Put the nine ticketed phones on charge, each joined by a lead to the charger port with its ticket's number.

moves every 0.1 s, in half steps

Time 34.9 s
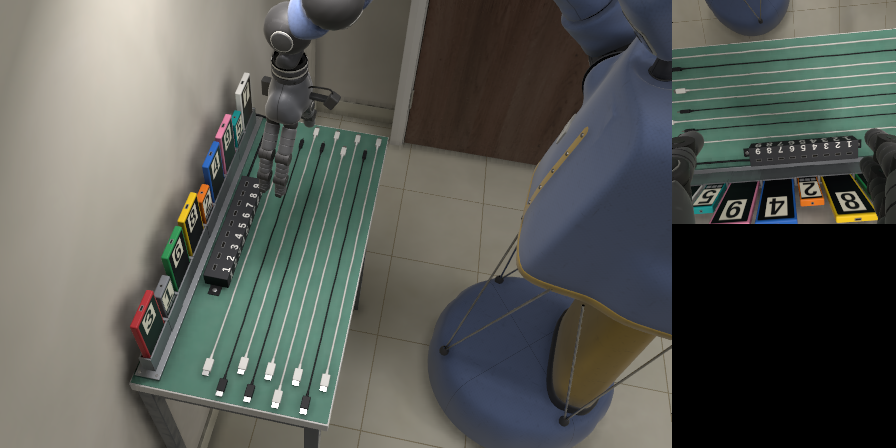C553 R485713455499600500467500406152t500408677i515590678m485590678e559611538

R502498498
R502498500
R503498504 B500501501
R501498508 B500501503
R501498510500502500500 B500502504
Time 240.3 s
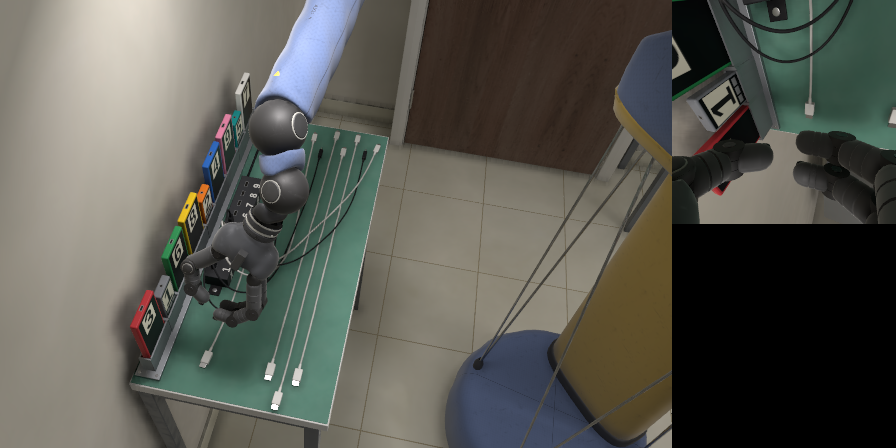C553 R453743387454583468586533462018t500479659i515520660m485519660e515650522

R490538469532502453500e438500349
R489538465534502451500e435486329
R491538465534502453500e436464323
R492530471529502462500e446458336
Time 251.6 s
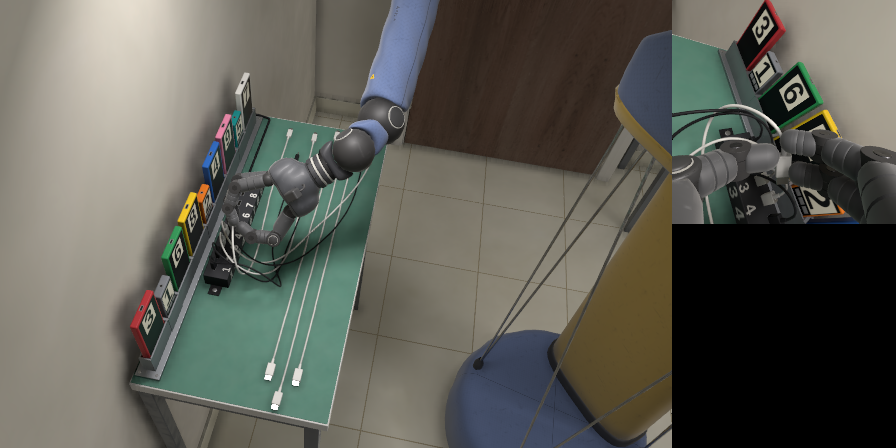C553 R460738432416546472447440560004t500484659i515506660m485515660e556661560

R519512564440540504500
R519512564442542504500
R521512566442542504500
R519512566440542504500e546540496
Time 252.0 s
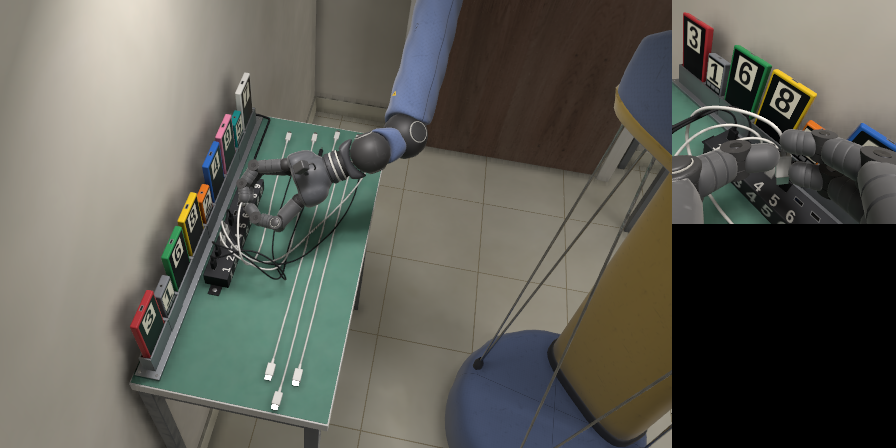C553 R463741446408535480470473591004t500484659i515506660m485515660e567669562

R516512562444542505500
R503516540459540511500
R490524515480540519500
R480530501493540521500
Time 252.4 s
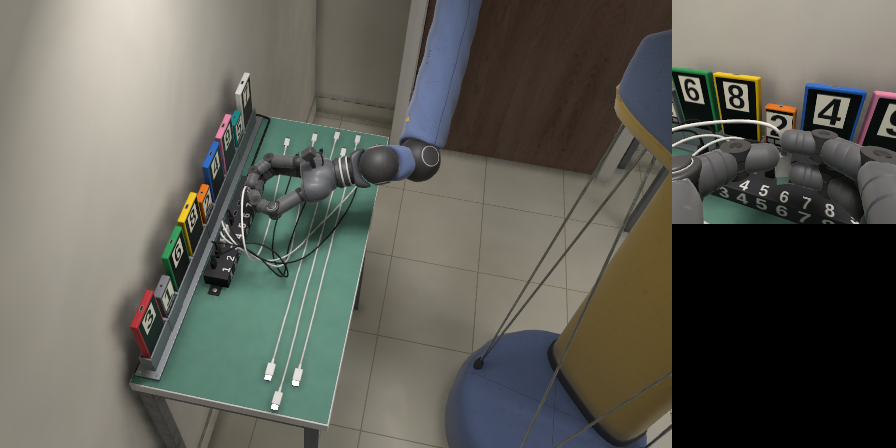C553 R464744456403524497497502600004t500484659i515506660m485515660e576683555

R477530497495540523500
R481528496497538523500t500506497
R485524496498534518500i500495497e535594380
R487516496498526514500e538572402
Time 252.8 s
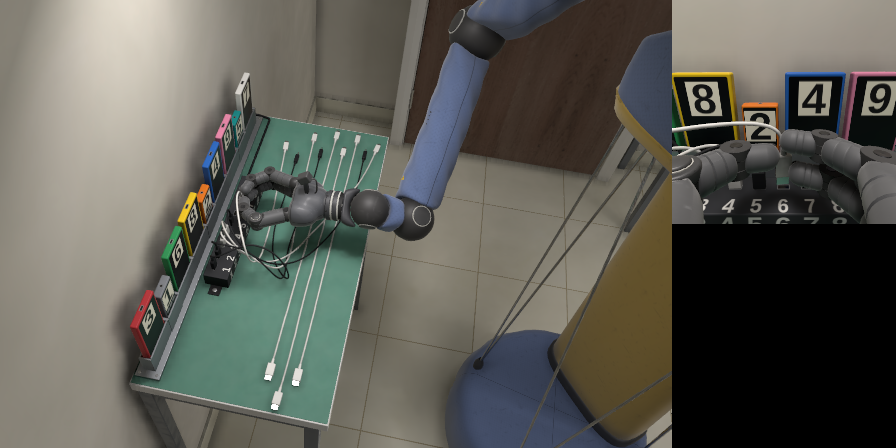C553 R459750456403511521522507597004t500484659i515506660m485515660e583704531

R494508497499516510500e533550431
R498504498501510506500e521528459
R500500498
hold
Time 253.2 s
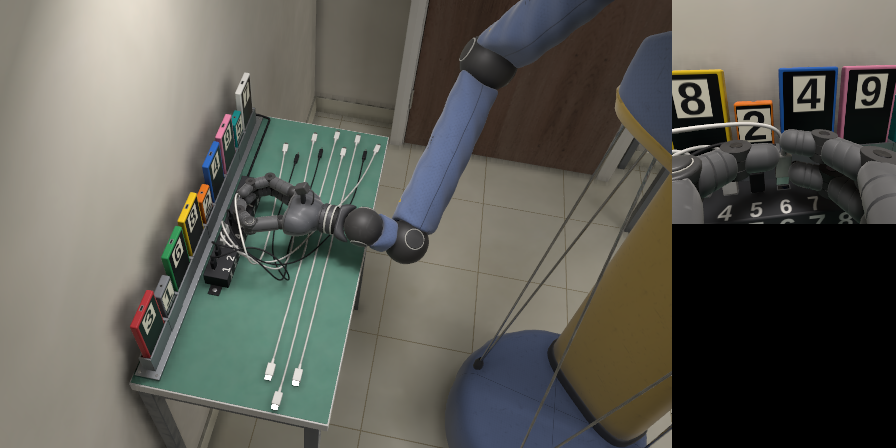C553 R458752457405506529529508595004t500484659i515506660m485515660e587711521

hold
hold
R500504498502500502500e507504495
R498510500504500501500e515510490
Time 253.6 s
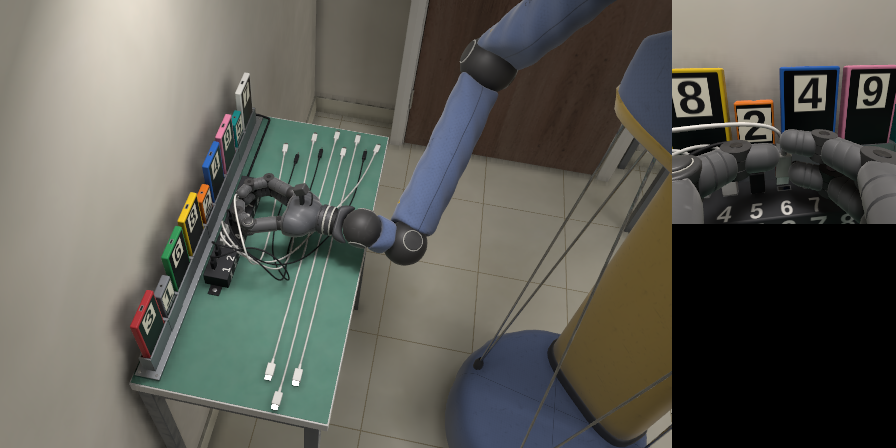C553 R458753457405506529530508595004t500484659i515506660m485515660e588712520

R498512500506498501500e519510489
R498508500e519510491
R500506502502500502500e519510491
R500502500502500502500e517510492
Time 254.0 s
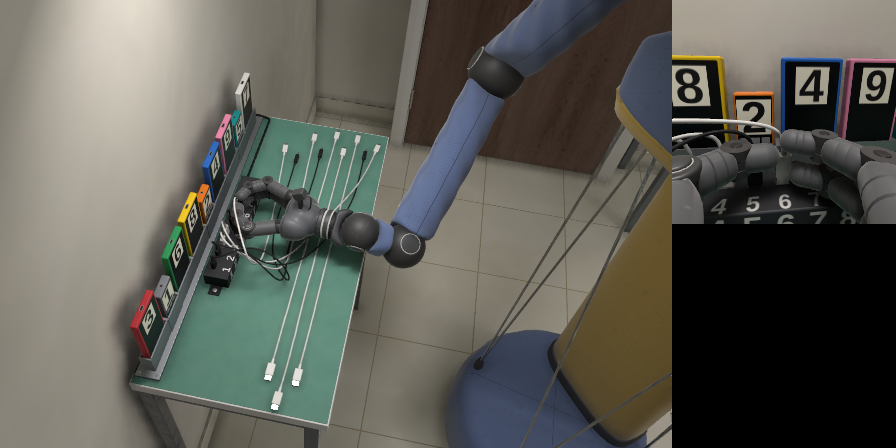C553 R457755457404504529529505596004t500484659i515506660m485515660e592714518

hold
hold
hold
R500502500e508502497
R498504500e515506492
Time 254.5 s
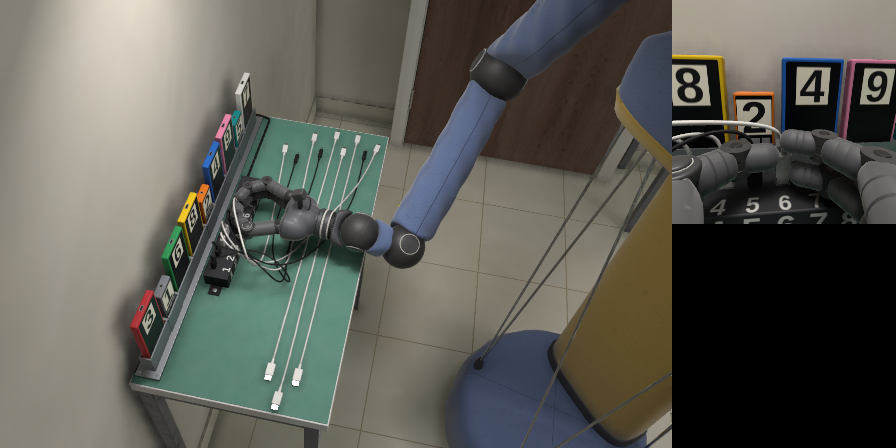C553 R456755457404504529529505596004t500484659i515506660m485515660e594715517

R500504500e519508491
R502504500e521510491
R502504500e521510491
R502504500e519508491
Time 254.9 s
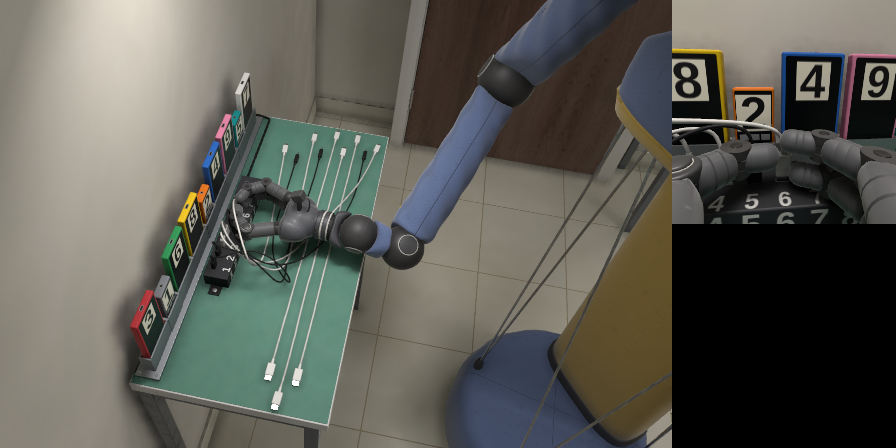C553 R456757457404504529529505596003t500485659i515506660m485515660e598717514

Re511504494
Rt500506497
hold
hold
Rt500510495i500492496m500492496
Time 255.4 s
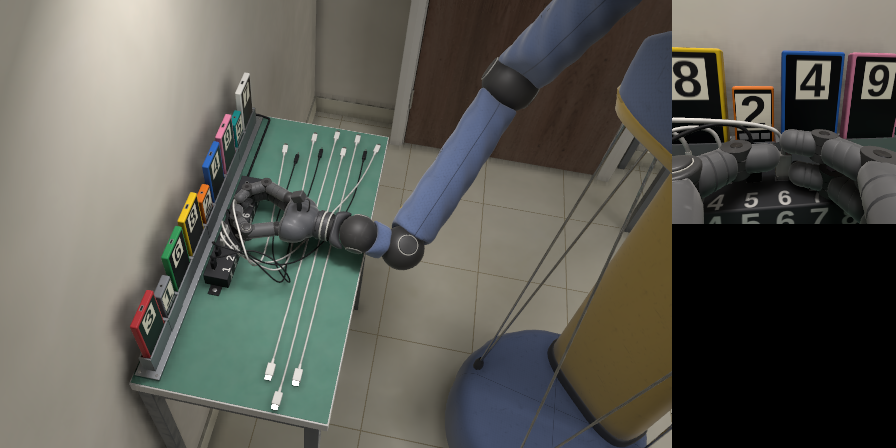C553 R456757457404504529529505596003t500485659i515506660m485515660e599718513

Rt500514491i500488493m500488493
R502504500502498498500t500515491
R502508500503494496500i500488493
R502510500503494494500m500487494
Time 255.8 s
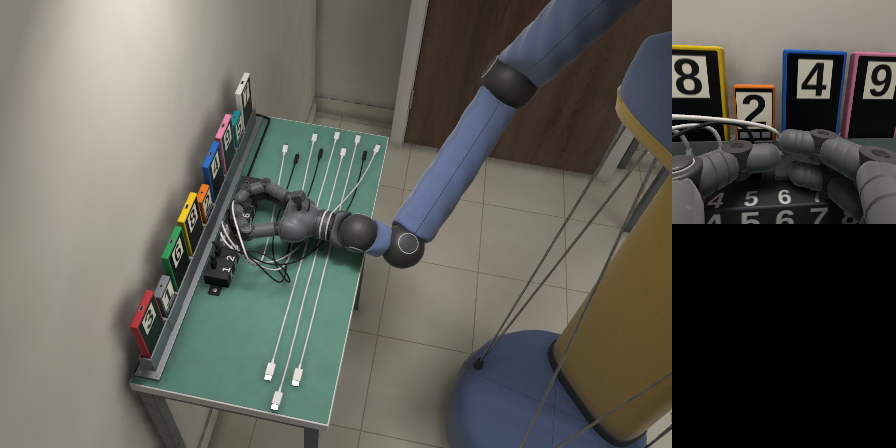C553 R456757457404505527527503596002t500485659i515505660m485515660e599717515

R502512500503494494500m500487493
R502514500505494493500
R500512502505492493500t500515491i500487492
R500514502505492493500
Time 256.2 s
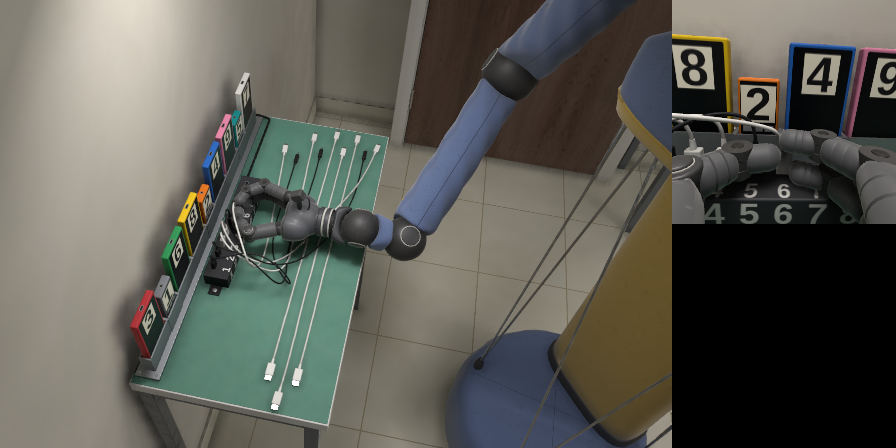C553 R456758457403508523523500597002t500486659i515505661m485515661e599715519

R500518502503494494500m500486493
hold
R502518500501498496500
hold
